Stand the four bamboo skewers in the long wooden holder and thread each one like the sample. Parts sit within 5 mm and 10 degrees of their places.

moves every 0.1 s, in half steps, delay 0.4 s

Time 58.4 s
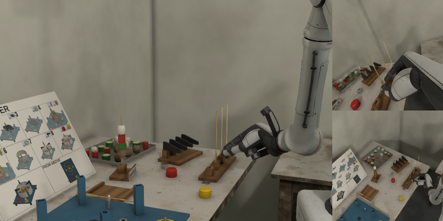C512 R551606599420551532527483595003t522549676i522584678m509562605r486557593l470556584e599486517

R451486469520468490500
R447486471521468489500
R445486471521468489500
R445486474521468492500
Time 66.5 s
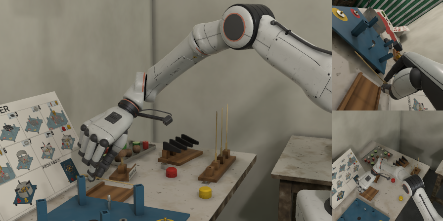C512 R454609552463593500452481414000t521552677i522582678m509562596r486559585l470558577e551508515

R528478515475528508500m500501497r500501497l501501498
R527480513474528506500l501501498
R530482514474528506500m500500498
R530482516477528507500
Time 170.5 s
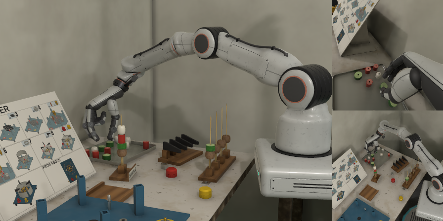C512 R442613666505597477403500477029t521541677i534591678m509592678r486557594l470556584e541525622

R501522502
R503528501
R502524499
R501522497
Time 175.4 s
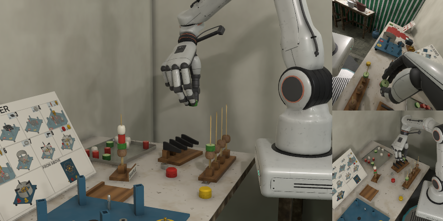C512 R527569617517598490452499412021t521543676i534586678m509585677r486558587l469557578e584466582

hold
hold
hold
hold
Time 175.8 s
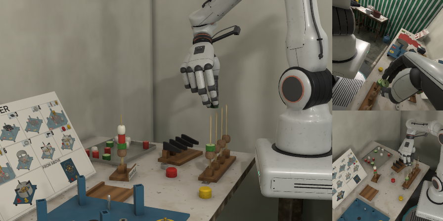C512 R541569609519598492467499406021t521543676i534586678m509585677r486558587l469557578e591463573

hold
R501500502
hold
hold
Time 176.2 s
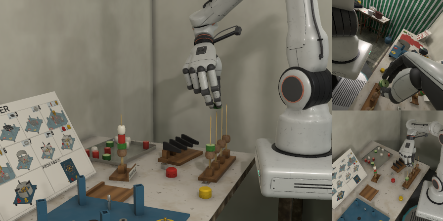C512 R542570608520598492468499405021t521543676i534586678m509585677r486558587l469557578e591463573

hold
R500506500
R501512502
R501516502
R500512500
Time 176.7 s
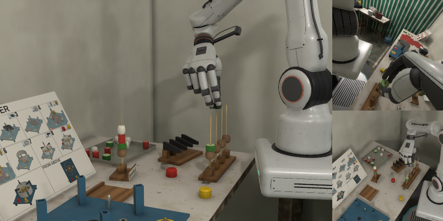C512 R542570608520598492468499405021t521543676i534586678m509585677r486558587l469557578e591463573

hold
hold
hold
R502524499
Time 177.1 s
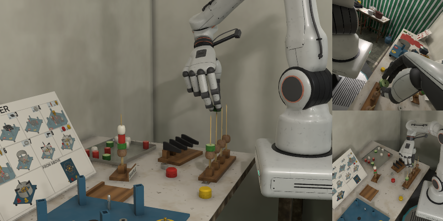C512 R542572609520598492468499405021t521543676i534586678m509585677r486558587l469557578e590464575

R502552499
R502576499
R500584500
R500582500
R500572500
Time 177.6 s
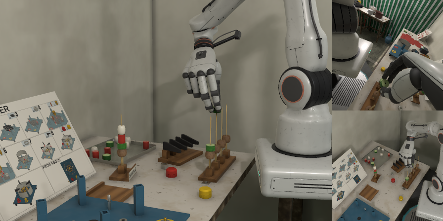C512 R542574609520598492468499405021t521543676i534586678m509585677r486558587l469557578e589464575

R502550499
R502530499t500503499i500498499
R502514499t500501500i500499500m500499500
Rt500499500i500501500m500501500
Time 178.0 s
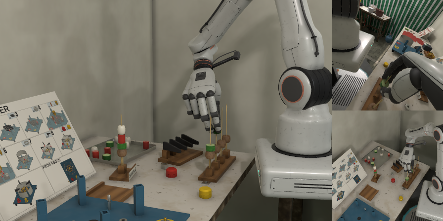C512 R542592609521597491468498405021t521543676i534586678m509585677r486558587l469557578e583467584

Rt500499500i500502500m500502500
Rt500498500i500502500m500503500
Rt500498500i500502500m500503500
Ri500503500m500503500r500500501l500500501
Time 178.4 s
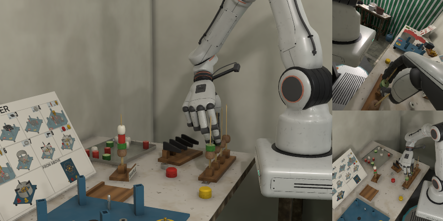C512 R543600609520598492468498405022t521543676i534587678m509584677r486558587l469557578e580469588

Rt501500500i500503500m500504500r500500503l500500502
Rt501501500
Rr500500503l501500502
Rr500500503l501500502
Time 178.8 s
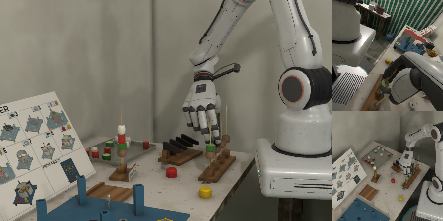C512 R542600609520598492468499405026t520541676i534589678m509587677r486558587l469557578e580468588

Rr500500503l500500502
Rr500500503l500500502
R500494500
R500474500l501499501
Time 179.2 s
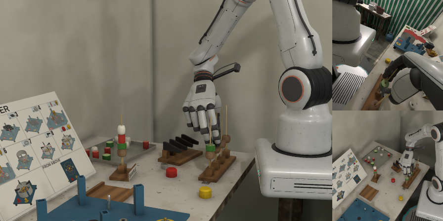C512 R542600609520598492468499405029t521541676i534592678m509591677r486558590l469557580e580468588

R500450500l501499501
R502424499l501499501
R500404500
R496398504499502498500
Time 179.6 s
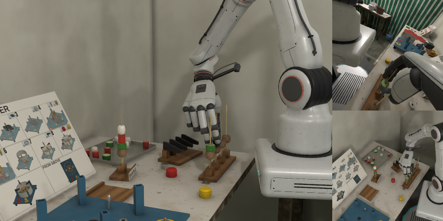C512 R542600609520598492468499405029t521541676i534592678m509591678r486557593l469557583e580468588

R484404513499506498500
R458432532497514499500
R434464551497522499500
R420490563499528498500
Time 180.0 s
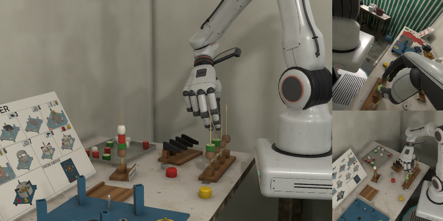C512 R542585609519598493468499405029t521541676i534592678m509591678r486557594l470556584e586465580

R416500564499528498500
R415504563500528500500
R415508563501528502500
R414512565503530501500
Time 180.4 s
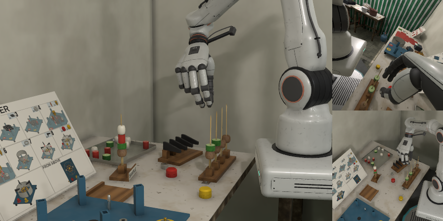C512 R534569615519598491460499409029t521541676i534592678m509591678r486557594l470556584e586465580

R418518564503530501500
R417522562503530501500
R420528560501528502500
R420534560504528503500
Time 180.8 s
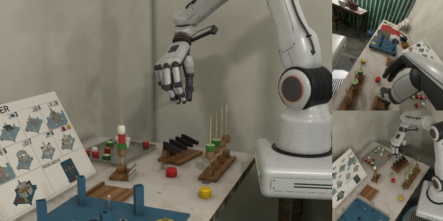C512 R516570629517597486441498419029t521541676i534592678m509591678r486557594l470556584e577471592

R420538560504530503500
R423542556504530503500
R427548555504528503500
R429554554504528503500
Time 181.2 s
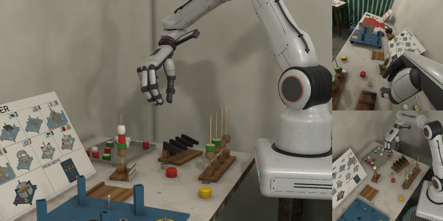C512 R498574643515597482426499433029t521541676i534592678m509591678r486557594l470556584e568479603

R430558553504530503500
R432560552504528503500
R432562552504528503500
R433564549504528503500
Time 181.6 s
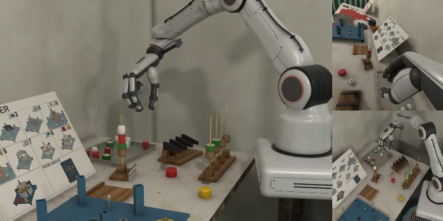C512 R481583655511597479413500450029t521541676i534592678m509591678r486557594l470556584e560490613

R435564548504528503500
R435564548504528503500
R440558546504526503500
R449548537504522503500
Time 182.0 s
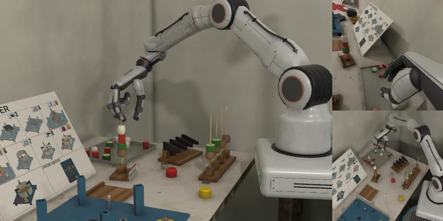C512 R466596667507597477405500469029t521541676i534592678m509591678r486557594l470556584e553503620

R465532524504516503500
R481514512
hold
hold
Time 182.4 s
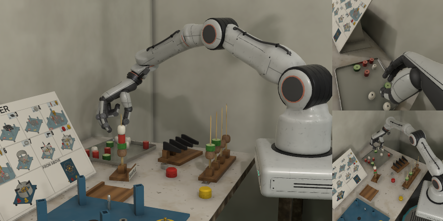C512 R452609678503597477401500488029t521541676i534592678m509591678r486557594l470556584e547520626

R502500499
R502502499
R504512500
R506522499
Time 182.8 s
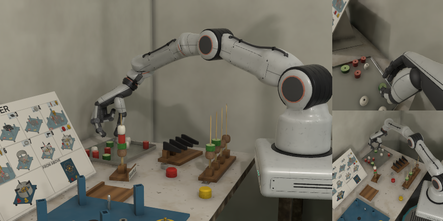C512 R447613681501597477400500495029t521541676i534592678m509591678r486557594l470556584e545526627

R505528497
R504524498501500502500
R502520499
R502516499
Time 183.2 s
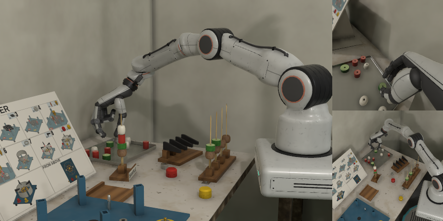C512 R447615681500598478400499495029t521541676i534592678m509591678r486557594l470556584e545526627

R501510497
hold
Rm500501501
Rt500502501i500496500m500499501
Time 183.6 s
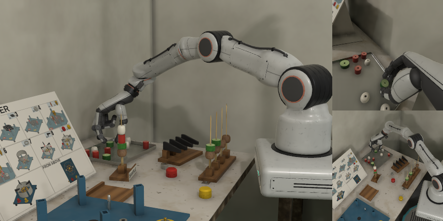C512 R448621682500598478400499495029t521541676i534592678m509591678r486557594l470556584e545528627

Rt500504501i500494500m500496501
Rt500505500i500494499m500496500
Rt500506500i500493500m500495500
Rt500503499i500498499m500499499
Rt500506498i499497499m500498499r500500498l500500499
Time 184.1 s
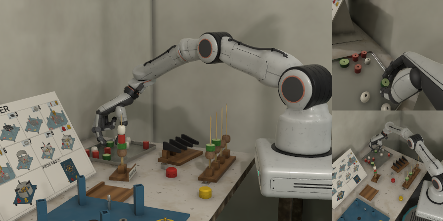C512 R448622682500598478400499495028t521541676i534591678m509591678r486557594l470556584e544529628

Rr500500496l501501497
Rr500500496l501501496
Rt501505499r500500496
Rr500501496l500500497
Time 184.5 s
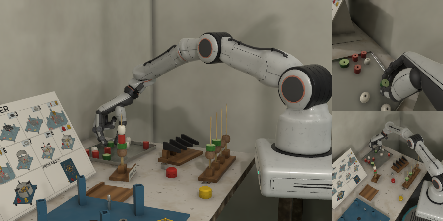C512 R448622682500598478400499495022t521543678i535586679m509587678r486557594l470556584e544529627

hold
R501496497
R502474499
R504450498
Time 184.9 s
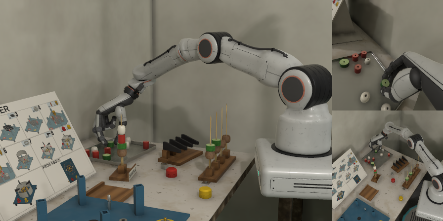C512 R448622682500598478400499495022t521544677i534587678m509588678r486557589l470557580e544529627

R519428488500494500500
R539426476500486500500
R561432465500480500500
R574442456500474500500
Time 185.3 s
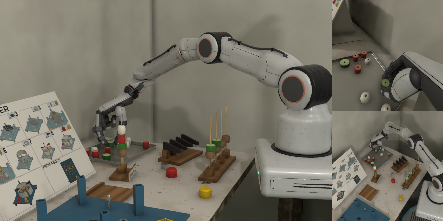C512 R448621681500598478400499495022t521544677i534587678m509588678r486558587l469557578e545528627

R583444452500472500500
R585444451497472499500
R583446452496472497500
R581448453496470497500
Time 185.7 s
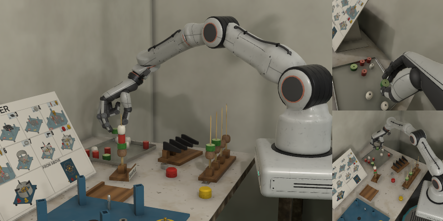C512 R455606677501598479401498487022t521544677i534587678m509588678r486558587l469557578e549514624

R583446452496470497500
R585446451498472496500
R584446449499472498500
R584448449497470499500
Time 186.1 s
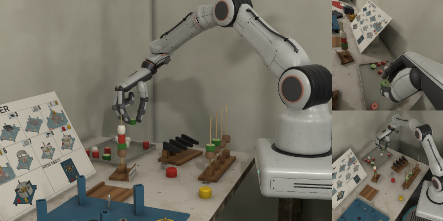C512 R473595667505598480406498467022t521544677i534587678m509588678r486558587l469557578e557498619

R583452452496470497500
R587454450496470497500
R587460450496470497500
R590464448498468496500
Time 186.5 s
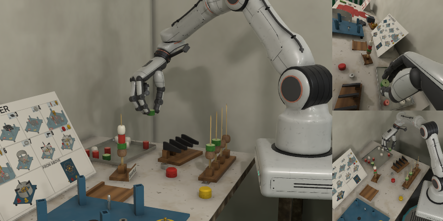C512 R491584657509598482414499448022t521544677i534587678m509588678r486558587l469557578e565486611

R590470448498466496500
R591474445496466497500
R593480444496466497500
R594486446498466496500
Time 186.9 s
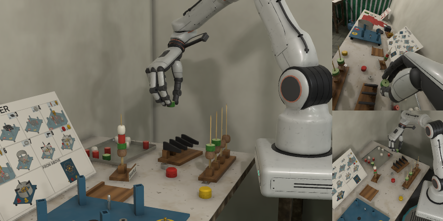C512 R509575647512598485428498431022t521544677i534587678m509588678r486558587l469557578e573477603

R592492447498466496500
R585498451496466497500
R571502458496472497500
R548502471498482496500
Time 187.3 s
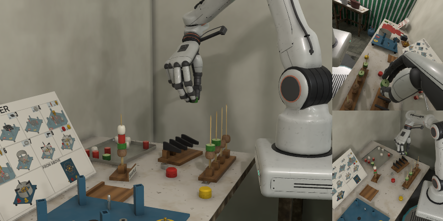C512 R528570636516598488447499415022t521544677i534587678m509588678r486558587l469556578e581470592

R524502486499490498500
hold
hold
hold
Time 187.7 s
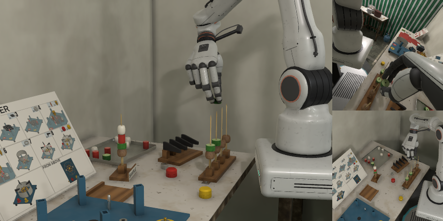C512 R546569625518598493468499405022t521544677i534587678m509588678r486558587l469556578e587466583

R500506500
R498514501
R498516501
R500512500
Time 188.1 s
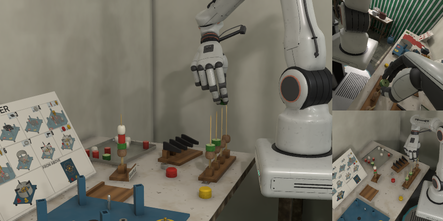C512 R549569624519598493472499404022t521544677i534587678m509588678r486558587l469556578e588465581

R502506499
R501502497
R501500497501500502500
hold
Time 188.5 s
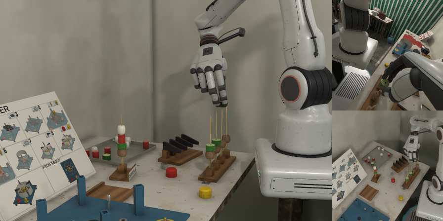C512 R549572624520598493472499404022t521544677i534587678m509588678r486558587l469556578e587465583

hold
R500522500
R500550500
R502572499
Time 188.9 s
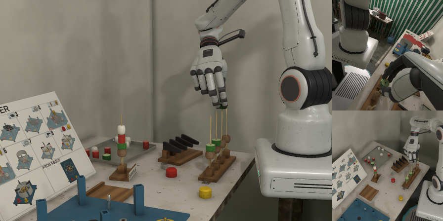C512 R549573624519598493472499404022t521544677i534587678m509588678r486558587l469556578e587466583

R502584499
R502582499
R500570500
R500552500
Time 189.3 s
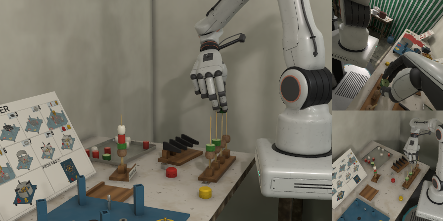C512 R549578624519598493472499404022t521544677i534587678m509588678r486558587l469556578e586466585

R500532500t501504499
R501512497t500501500i500499500m500499500
R501502497t500499500i500501500m500501500
Rt500499500i500502500m500502500
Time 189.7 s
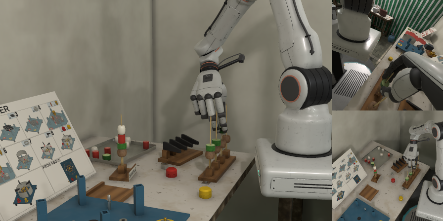C512 R549596624520598492472498404022t521544677i534587678m509588678r486558587l469556578e581470593

Rt500498500i500502500m500503500
Rt500498500i500503500m500503500
Rt500498500
Rt500499500i500503500r500500503l500500502
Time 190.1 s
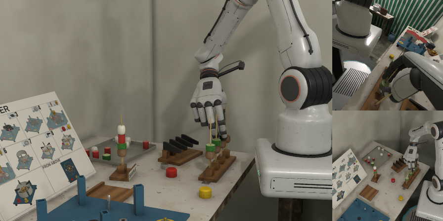C512 R549600624519598493472499404023t521543677i534587679m509588678r486558587l469556578e580471595

Ri500501500r500498504
Rt501501500r500498504l500500504
Rr500500503
Rr500500503
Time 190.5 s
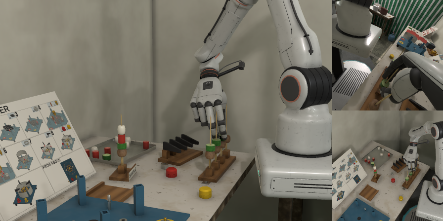C512 R549600624519598493472499404029t521541677i534591678m509591678r486558587l469556578e580471595

Rl501500502
R500494500t500504500i500496500m500497500r500500502l501499502
R500472500t500504499i500497499m500499500r500501500
R500444500t500505499i499497499m500498500r500501497l500500498
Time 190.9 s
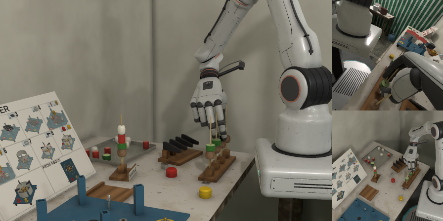C512 R549600624519598493472499404029t521541677i534592678m509592678r486556591l469556582e580471595

R499416498t500501500i500498500r499500500l500500501
R497398499t500503500i500498500m500498500r500500499l500500499
R487394504499504498500i500498500r500501497l501500498
R471406510501506497500t500499500i500501500r500500501l501500501
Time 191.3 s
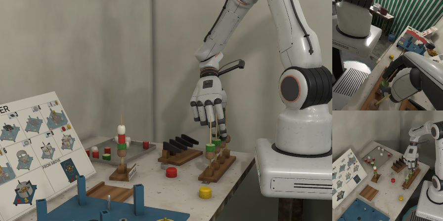C512 R549598624519598493472499404024t522544677i534589678m509590678r486557594l470556584e581470594

R437442518503512496500i500501500
R407480524504516496500r500500503
R391510528503516496500r500500501
R391522523500514500500
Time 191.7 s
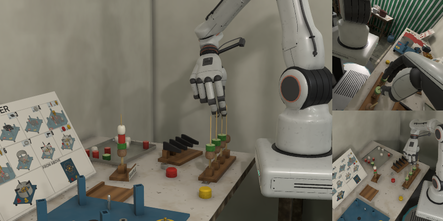C512 R548577625519598494471500404019t522548676i534587678m509588678r486557591l470556583e586466585

R394530520498514501500
R395534519499514503500
R393534518499514503500
R394532517498516501500
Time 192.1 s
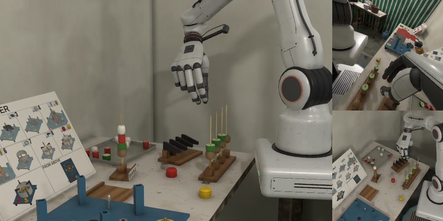C512 R531570630521598495462503407021t522545676i534588678m509588678r486557594l470556585e580469589

R391534519499522498500
R391536519498526496500
R395536519501528497500
R396538521502530499500
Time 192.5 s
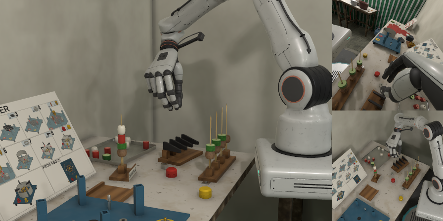C512 R508577634521597491453501412021t522545676i534588678m509588678r486557594l470556585e568477599

R396540521502534499500
R395542519500536500500
R397544518501538502500
R402544518501538502500
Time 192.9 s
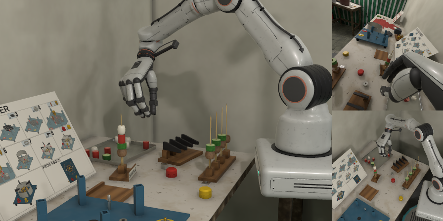C512 R485584638523596485439502421021t522545676i534588678m509588678r486557594l470556585e555490608

R402544518499540503500
R403546517497540504500
R404552514496540504500
R413554510496536504500
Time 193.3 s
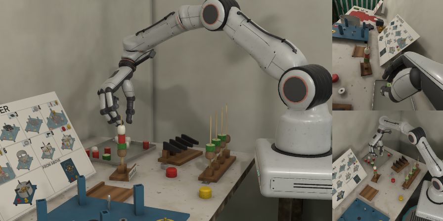C512 R462593642520595478421503439021t522545676i534588678m509588678r486557594l470556585e545504613

R435550508498528505500
R461540506500518504500
R483522502500510504500
hold
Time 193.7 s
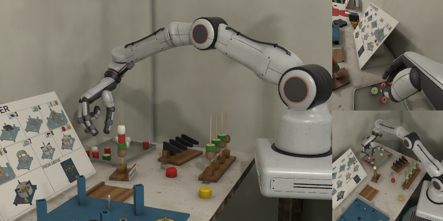C512 R441603646514594470407502464021t522545676i534588678m509588678r486557594l470556585e537519616

hold
R500498500
hold
hold
